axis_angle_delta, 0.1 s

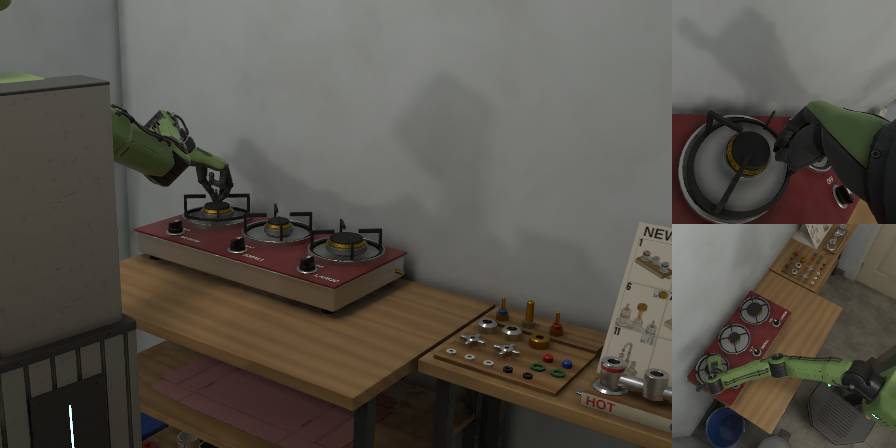R 366 -724 951, -8 -11 -99, -58 -80 14, 0, tips 16 41 123, 24 55 125, 7 55 125, -10 43 55. Base. Camera -1332 612 1559, 66 -69 -30, -72 -70 2

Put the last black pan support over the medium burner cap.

position: -0.1 0.1 -1.2; rotation: -0.92 -0.30 -0.26 0.3; thumb: 0.3 2.8 -1.5; index: -0.4 -1.7 -0.8; middle: -0.1 -1.4 -0.8; ring: 0.0 0.0 0.0
base: 0.0 0.0 0.0
